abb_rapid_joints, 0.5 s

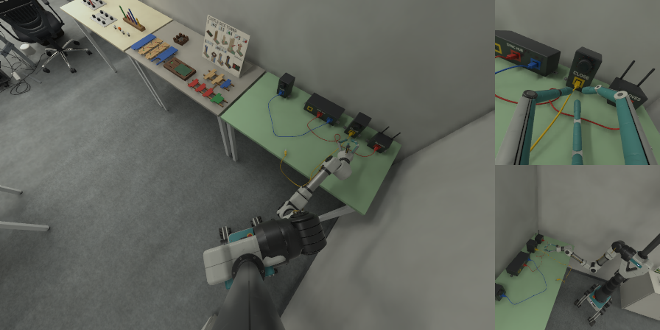R joints 14 6 59 98 13 -41 79, 440 -808 86, 65 -69 -32, -75 -63 -18, 23, tips 0 -18 199, 15 9 200, -16 9 200. Torso joints 398. Base. Camera 45 -26 1099, 38 -11 -92, -28 -96 0
MoveAbsJ [14.3,5.7,58.7,97.6,13.1,-40.5,78.8], vmax, fine, tool0;
g_MoveTo 22.9;
Set_thumb [0.0,-18.2,199.4];
Set_index [15.1,8.7,199.7];
Set_middle [-15.7,8.6,199.6];
Set_torso [397.6];
Set_base [0.0,0.0,0.0];

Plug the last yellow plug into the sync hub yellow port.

MoveAbsJ [12.8,6.1,57.1,98.8,11.3,-41.6,76.8], vmax, fine, tool0;
Set_thumb [0.0,-19.0,199.3];
Set_index [15.2,8.8,199.7];
Set_middle [-15.5,8.5,199.6];
Set_base [0.1,0.1,0.0];
